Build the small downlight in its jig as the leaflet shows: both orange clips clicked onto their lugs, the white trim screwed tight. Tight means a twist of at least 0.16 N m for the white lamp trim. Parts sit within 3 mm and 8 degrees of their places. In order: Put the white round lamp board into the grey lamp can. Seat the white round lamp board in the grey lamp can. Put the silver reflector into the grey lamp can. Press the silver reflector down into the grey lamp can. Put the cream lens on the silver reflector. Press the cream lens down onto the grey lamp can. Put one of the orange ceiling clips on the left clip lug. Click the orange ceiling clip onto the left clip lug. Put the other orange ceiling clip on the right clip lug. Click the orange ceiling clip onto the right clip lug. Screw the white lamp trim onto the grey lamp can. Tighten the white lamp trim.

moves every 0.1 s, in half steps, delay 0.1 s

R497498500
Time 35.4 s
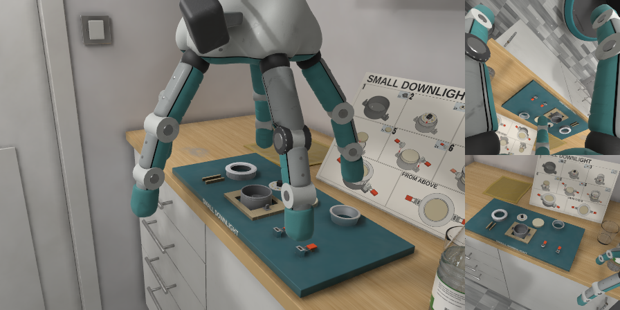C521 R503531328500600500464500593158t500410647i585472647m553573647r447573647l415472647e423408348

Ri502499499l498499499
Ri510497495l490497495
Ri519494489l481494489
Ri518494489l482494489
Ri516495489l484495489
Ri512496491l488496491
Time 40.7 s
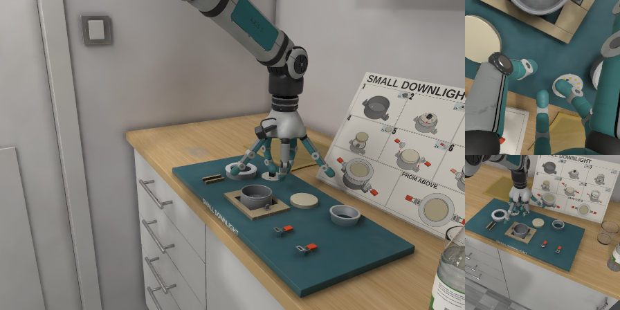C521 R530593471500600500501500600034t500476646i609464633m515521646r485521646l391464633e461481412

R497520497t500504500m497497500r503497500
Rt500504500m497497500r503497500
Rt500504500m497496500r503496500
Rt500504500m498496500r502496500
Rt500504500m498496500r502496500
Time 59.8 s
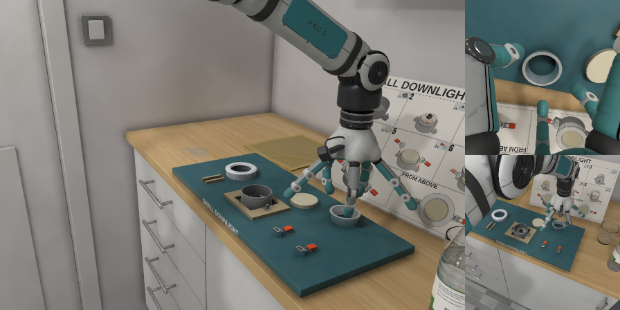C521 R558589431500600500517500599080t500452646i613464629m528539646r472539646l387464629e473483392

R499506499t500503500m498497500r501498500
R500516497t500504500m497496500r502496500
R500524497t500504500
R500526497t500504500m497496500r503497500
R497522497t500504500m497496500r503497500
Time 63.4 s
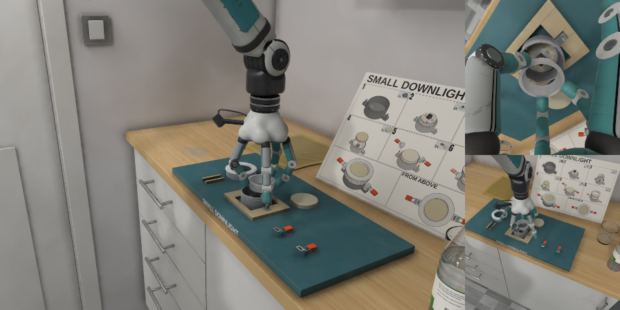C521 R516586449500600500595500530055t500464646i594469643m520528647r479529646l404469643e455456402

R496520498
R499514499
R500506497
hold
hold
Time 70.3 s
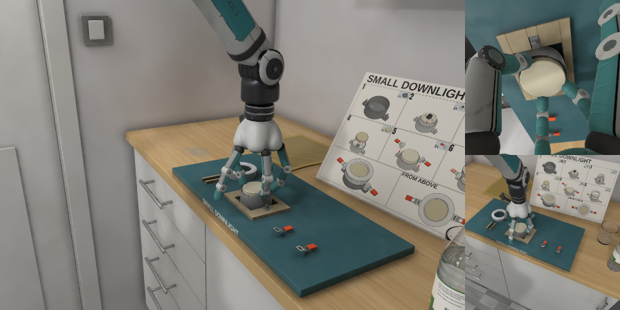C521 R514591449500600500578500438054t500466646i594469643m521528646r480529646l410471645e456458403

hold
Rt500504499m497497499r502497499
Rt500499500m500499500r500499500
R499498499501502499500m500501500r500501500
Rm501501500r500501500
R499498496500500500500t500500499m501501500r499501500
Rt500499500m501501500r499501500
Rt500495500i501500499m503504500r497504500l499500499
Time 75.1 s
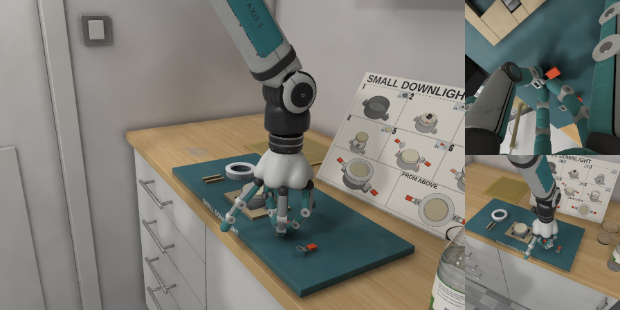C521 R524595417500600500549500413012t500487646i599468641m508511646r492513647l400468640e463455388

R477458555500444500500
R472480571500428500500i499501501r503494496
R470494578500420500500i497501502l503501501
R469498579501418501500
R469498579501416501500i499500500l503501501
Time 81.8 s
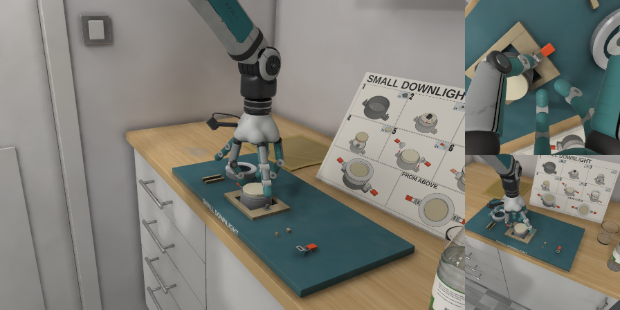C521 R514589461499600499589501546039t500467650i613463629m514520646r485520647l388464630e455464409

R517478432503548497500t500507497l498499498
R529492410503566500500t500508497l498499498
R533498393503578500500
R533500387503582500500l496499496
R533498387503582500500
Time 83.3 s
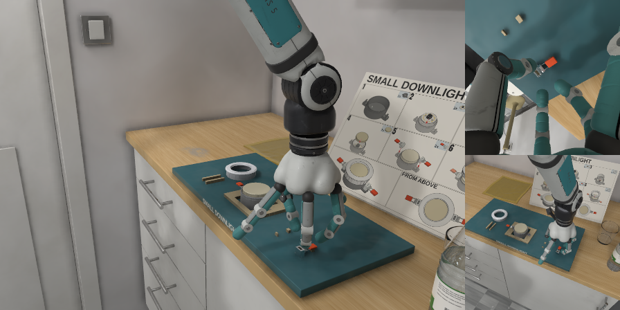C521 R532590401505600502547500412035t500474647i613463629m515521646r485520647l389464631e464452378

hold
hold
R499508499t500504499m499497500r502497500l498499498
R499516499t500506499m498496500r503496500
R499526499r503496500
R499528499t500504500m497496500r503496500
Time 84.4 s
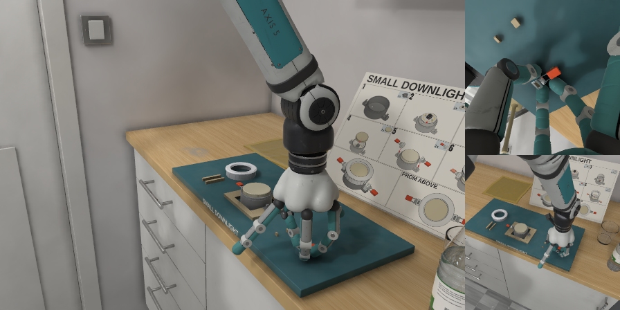C521 R532598401504600502548500412017t500484646i613463629m510513647r490514647l389464631e467457379

R499500499t500499500m496495500
Rt500503498m498498498r503495498
Rt500506496i497501503m497496496r505493496l501500501
R499498499t500507496i493502506r504493496l505502505
R499486499t500507496i493503506m498496497l507503506
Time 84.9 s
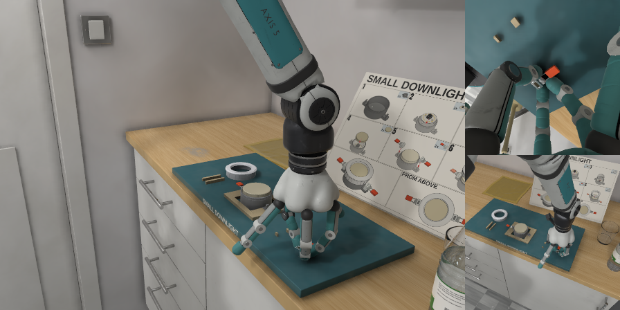C521 R532598401504600502548500412012t500486647i612463630m507511647r492513647l389464631e467457379

R497472500500496500500i493502505m498496498r503493497l507502506
R497450503500482500500i494502505l506502505
R495438507500464500500i494502504l506502504
R495450512500444500500i494502504l503501502
R492474518500428500500
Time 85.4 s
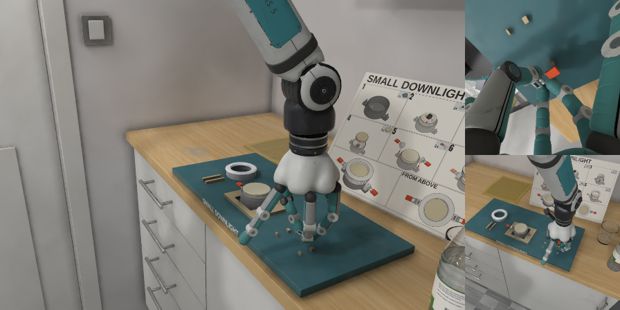C521 R532589402504600503559500419011t500487646i602467638m507510646r492512647l399467639e464451378

R493490519500420500500i494502504r502493496l498499499
R492498521500418500500i494502504
R490500519501416501500
R492498518501416501500
R492498518500418500500
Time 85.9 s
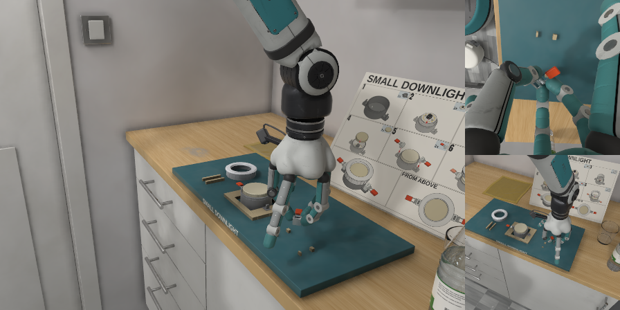C521 R530586408501600505598500479011t500486646i594470644m507510646r492512647l401468641e462450380

R492498521500418500500
R492498521500416500500
R493498519500416500500
R492498518500416500500i501500499m499496498r502493497
R490498519500416500500
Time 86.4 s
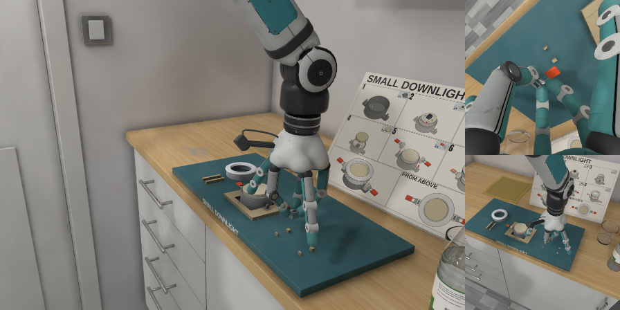C521 R528585414497600504584500554011t500486646i593470644m507510646r492512647l400468640e462451383

R490498519500418500500
R493498519501418499500i498500501
R493498519501416499500
R490498519500416500500
R490498519500418500500
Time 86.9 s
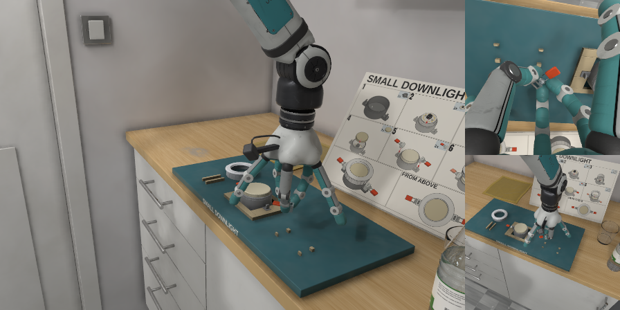C521 R526585420496600501522500597011t500486646i592470644m507510646r491512647l400468640e462453387

R492498521500418500500
R493498519500416500500m500496499
R492498518500416500500
R490498519500418500500
R490498519500418500500
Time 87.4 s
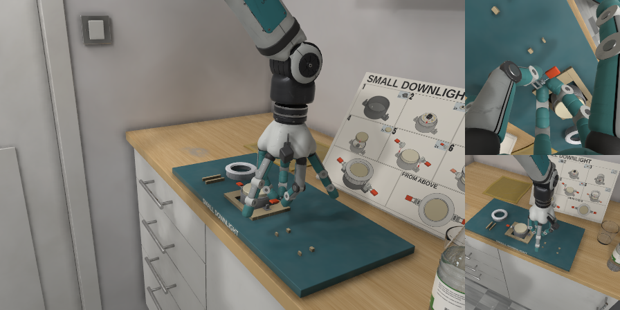C521 R524585425496600497447500585011t500486646i591470645m508510646r491512647l400468640e460454391

R492498518501416499500
R490498519501416499500
R490498519500418500500
R492498518500418500500
R492498518500418500500
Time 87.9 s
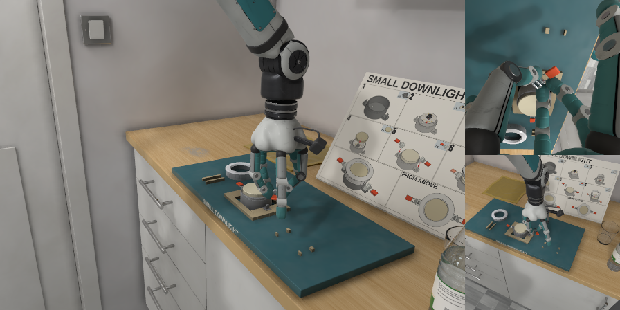C521 R522585431499600495403500524011t500486646i591470645m508510647r491512647l400468640e458454394

R492498518500422500500
R494500514500436500500
R494504508501452499500
R496516504501474499500
R497528500500490500500
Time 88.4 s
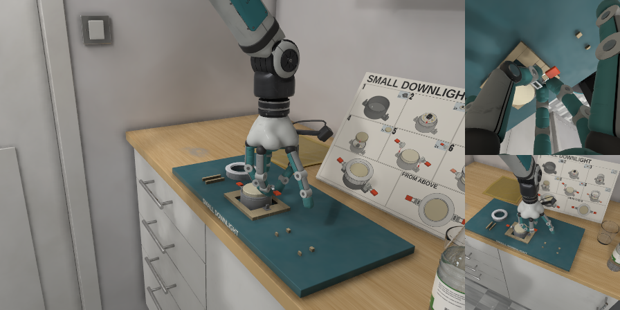C521 R521586436502600496408500461011t500486646i591470645m508510647r491512647l400468640e457454397

R499528499
R500518497
R500508497
hold
hold
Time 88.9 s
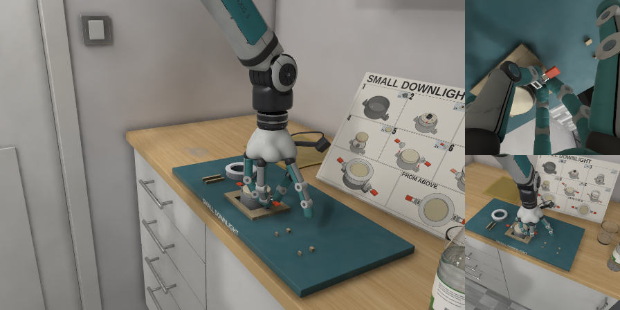C521 R521592436502600495410500457011t500486646i591470645m508510647r491512647l400468640e459458398

R497498497
R497500497
R499502499501498501500
R499504499
R499504499
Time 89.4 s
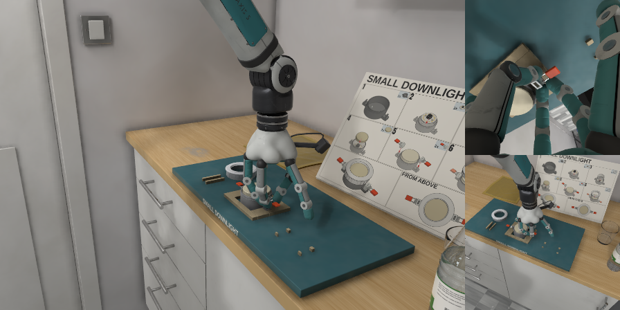C521 R521593436502600496410500456011t500486646i591470645m508510647r491512647l400468640e459458398

R497502500
R497502503
R496504501
R499506499
R499506496
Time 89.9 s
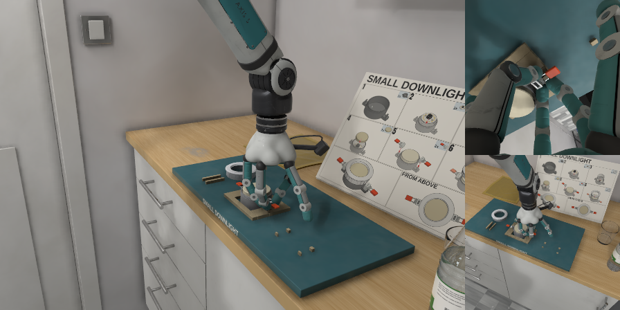C521 R520594437502600496410500456011t500486646i591470645m508510647r491512647l400468640e459459399

R499504496
hold
R500498497
hold
hold
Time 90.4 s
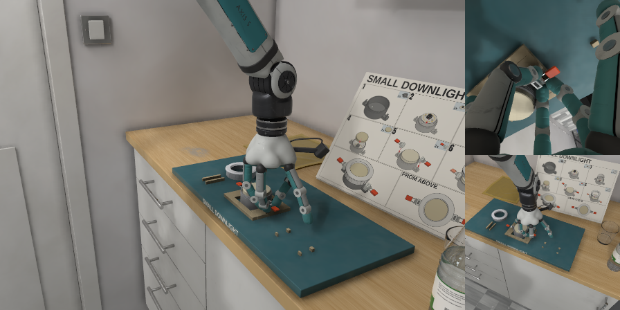C521 R520595437502600496410500456011t500486646i591470645m508510647r491512647l400468640e460460399

hold
Rt500504498m500498499r501496498
Rt500499500m500499500r500499500
Rm500501500r500501500
Rm501501500r499501500
Rt500499500m501501500
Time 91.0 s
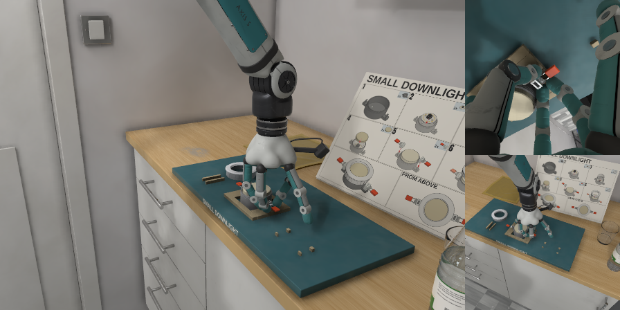C521 R520595437502600496410500456014t500485647i591470645m508511647r491513647l400468640e460460399

Rm501501500r499501500
Rt500495500i501500499m503504500r496504500l499500499
Ri511497493m504505500l493498495
Ri516495490l492498494
Ri515495490m502503500r499501500l492497493
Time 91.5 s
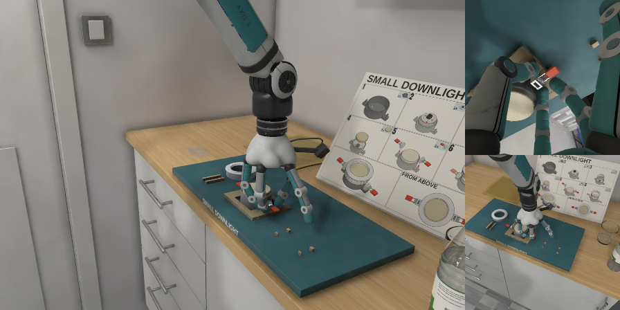C521 R520595437502600496410500456023t500480647i596469641m511515647r488517647l397467638e460460399

Rt500499500i511496491
Rl496499497
R499494499
R499486499i502500498l496499497
R497480497l496499497
R495478497i503499497l496499496
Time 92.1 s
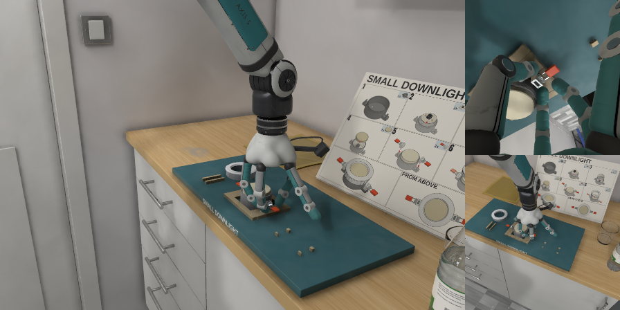C521 R520594437502600496410500456026t500479647i607465635m512517647r488517647l392465634e459459399

R486484496l496499496
R475490496i505498496
R473498494l498499498
R482502495
R492506497i504499497
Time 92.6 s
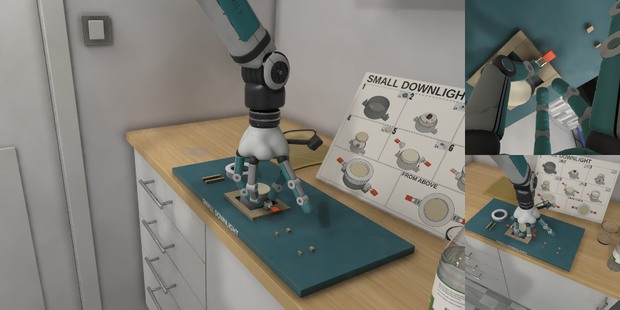C521 R516591436502600496410500456026t500479647i607465634m512517647r487517647l391465633e457455398

R496512498i504499496l496499496
R497516497
R495522497500500500500
R493528495l498499498
R492534494t500496503i501500499
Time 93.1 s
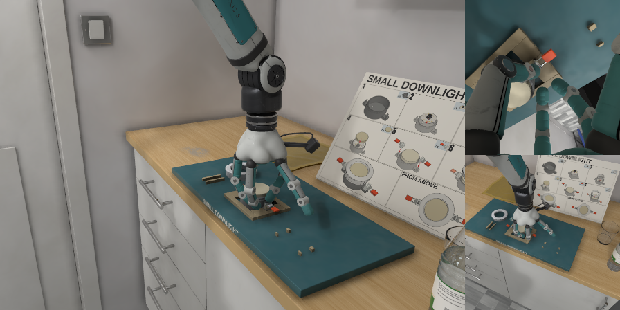C521 R516593437503600497410502457024t500482644i612464630m512517647r487517647l391465633e457456399

R491534492t500494505
R488532492t500491506l496499496
Rt500488507
Rt500486508
Rt500485509
R485526492t500479509m502503500r498503500
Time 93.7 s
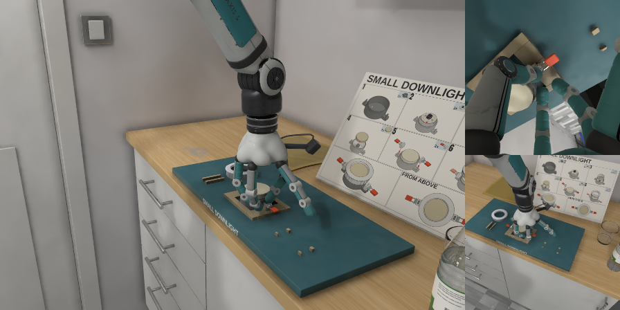C521 R517594437505600498410504457021t500486642i613463629m512517647r487517647l391465633e457456399

R486514491t500473509m504506500r496506500
R489494494t500467508m506509500r494508500
R493466498t500463506m507510500r493509500
R496452514t500465501m507510500r493510499
R492460534500502503500t500495497m507510500r493510500
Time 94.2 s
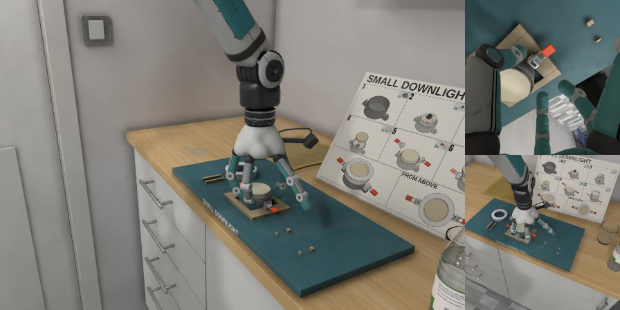C521 R515589437503600497410501457060t500450650i613463629m519526646r481526647l391465633e456454398

R488478564501504501500t500506497m507510500r493510500
R483494593501504501500t500506498m507510500r493510500
R481498611501504501500t500498499m507509500r493510500
R481498616504506502500t500493500m507509500r493510500
R481498616t500493500m506508500r494508500
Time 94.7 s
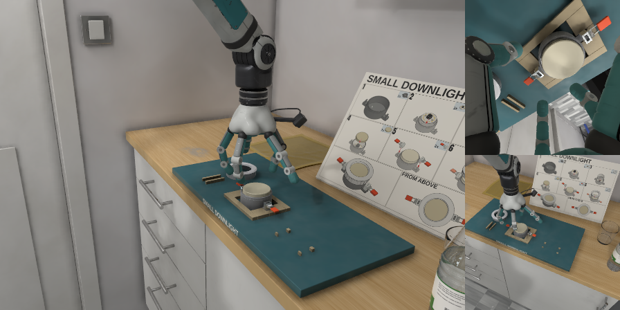C521 R512585460501600497408500460085t500448647i613463629m529540647r471541647l391465633e452457406

R478498613504504502500t500495500
R480502601503506500500
R486508577503504500500
R492512548503502500500
R496510520
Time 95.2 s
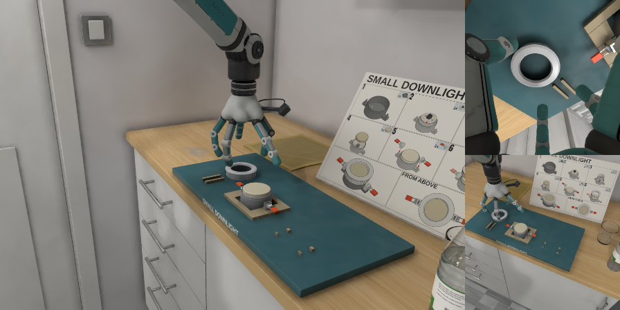C521 R507587486500600499407500464100t500442647i613463629m534547647r466547647l391465633e449472419

R498506504
R499502499
hold
hold
R497506497t500504500m498497500r502497500
R497516497t500505500m497496500r503496500
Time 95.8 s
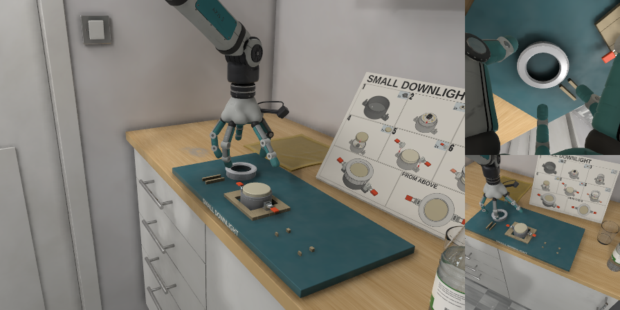C521 R507588488500600500407500464100t500442647i613463629m534547647r466547647l391465633e449475420

R497526497t500505500m497496500r503496500
R497530497t500505500m497496500r503496500
R499526496t500505500m497496500r503496500
R499514496t500505500m497496500r503496500
R499506496t500505500m497496500r503496500
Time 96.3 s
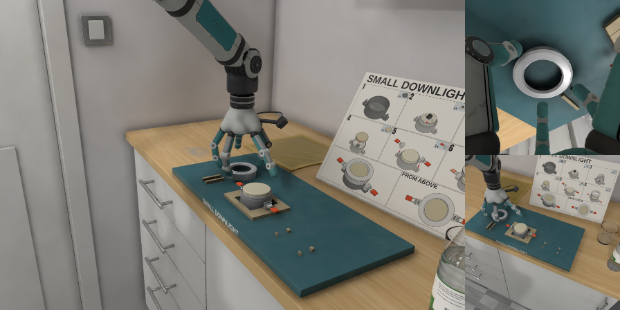C521 R507595488500600500407500464086t500449647i613463629m530542647r470542647l391465633e450480421

Rt500505500m497496500r503496500
Rt500505500m497496500r503496500
Rt500501500m499499500r501499500
Rt500505498i499500501m497496499r503496499l497499497
Rt500511497i496501504m495493498r505492498l500499500
R499494499t500515496i494502505m493490497r507489497l503501503
R499486496i494502505m493490497r507490497l506502504
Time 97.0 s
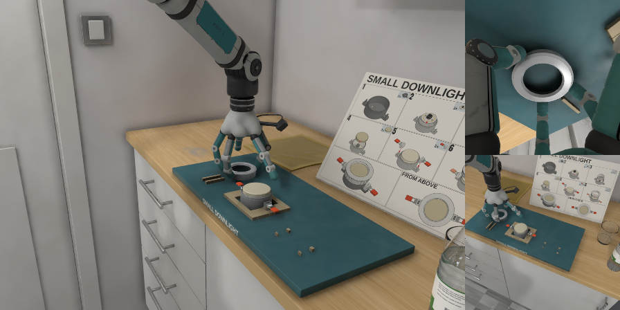C521 R507596488500600500407500464076t500455646i612464630m527538647r473538647l391465633e450480421

R499472490t500514496i494502505m492489497r508489497l506502505
R503450470i494502505l506502505
R509436444i494502504l506502504
R515448412i494502504l504501502
R521472388i494502504l502501502
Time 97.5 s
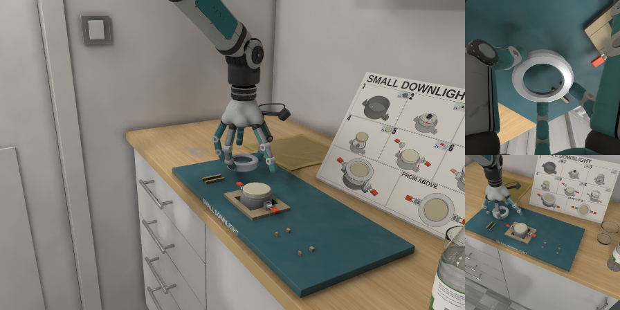C521 R508587482500600500407500464074t500456646i602467638m527537646r473537647l399468639e450470417

R521490379i493502504l504501502
R521496382i493502504l505501503
R515500403500500500500i494502503l503501502
R512502430i495502503m492490497l503501502
R505504461
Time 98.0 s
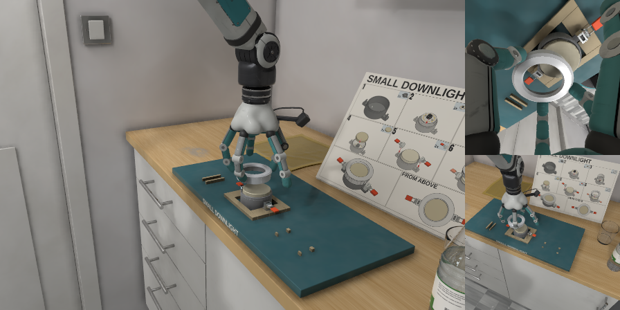C521 R513584453500600501407500464074t500456646i593470643m527537646r473537647l405469643e453455403

R501504483l501500500
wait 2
Rl502501501
hold
R499500499
R499504499
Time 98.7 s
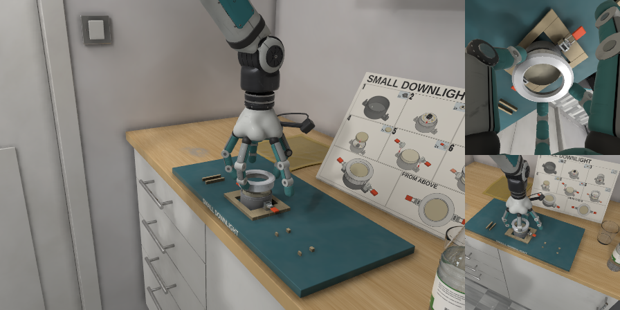C521 R514585448500600500407500464074t500456646i590471645m527537646r473537647l408470644e454454401

R500510497
R500516497
R500516497
R500512497
R500508497
